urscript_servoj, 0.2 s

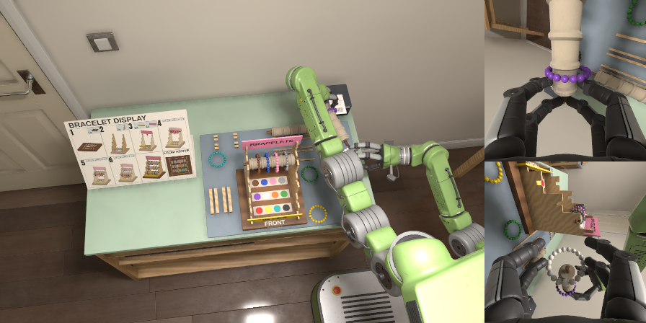R joints -19 -7 38 88 85 -85 -31, 497 169 225, 21 95 -25, -2 26 97, 60, tips 19 -38 146, 18 38 147, -18 40 146, -18 -39 147. L joints 14 56 33 15 77 -129 -35, 709 225 226, 12 -48 -87, -23 84 -50, 29, tips 19 22 145, 18 -23 146, -18 -10 144, -18 9 144. Torso joints 673. Base. Camera -45 622 1474, 41 -6 -91, -12 -99 1
servoj([-0.3400, -0.1140, 0.6715, 1.5329, 1.4783, -1.4748, -0.5468]) # right
rq_move(134) # right
set_thumb([0.019, -0.038, 0.146]) # right
set_index([0.018, 0.038, 0.147]) # right
set_middle([-0.018, 0.040, 0.146]) # right
set_ring([-0.018, -0.039, 0.147]) # right
servoj([0.2435, 0.9843, 0.5847, 0.2648, 1.3400, -2.2454, -0.6147]) # left
rq_move(196) # left
set_thumb([0.019, 0.022, 0.145]) # left
set_index([0.018, -0.023, 0.146]) # left
set_middle([-0.018, -0.010, 0.144]) # left
set_ring([-0.018, 0.009, 0.144]) # left
set_torso([0.673])
set_base([0.000, 0.000, 0.0000])

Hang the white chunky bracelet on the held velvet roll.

rq_move(132) # right
set_thumb([0.019, -0.038, 0.147]) # right
set_index([0.018, 0.038, 0.146]) # right
set_middle([-0.018, 0.023, 0.144]) # right
set_ring([-0.018, -0.023, 0.144]) # right
servoj([0.2436, 0.9876, 0.5824, 0.2622, 1.3410, -2.2466, -0.6135]) # left
rq_move(226) # left
set_thumb([0.019, -0.008, 0.130]) # left
set_index([0.017, 0.017, 0.123]) # left
set_middle([-0.019, 0.014, 0.131]) # left
set_ring([-0.019, -0.013, 0.133]) # left
